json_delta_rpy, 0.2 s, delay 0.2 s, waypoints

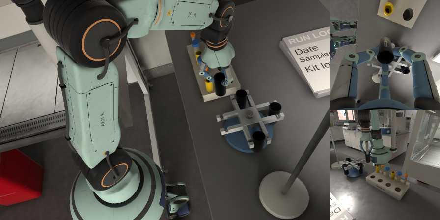R 348 240 212, 1 1 -100, 99 -14 1, 33, tips 0 -24 147, 22 13 147, -20 12 146. Base. Camera 242 -296 874, -11 57 -82, 97 -13 -22

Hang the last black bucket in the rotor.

{"arm": {"position": {"x": -13.3, "y": -89.7, "z": -0.4}, "rotation": {"roll": -0.1, "pitch": 0.3, "yaw": -16.4}, "grip": 0.13, "thumb": {"thumb_x": 0.0, "thumb_y": 9.6, "thumb_z": -3.1}, "index": {"index_x": -11.6, "index_y": -7.8, "index_z": -5.0}, "middle": {"middle_x": 9.0, "middle_y": -5.2, "middle_z": -3.5}}, "base": {"forward": -0.3, "left": -0.2, "turn_left": 0.0}}
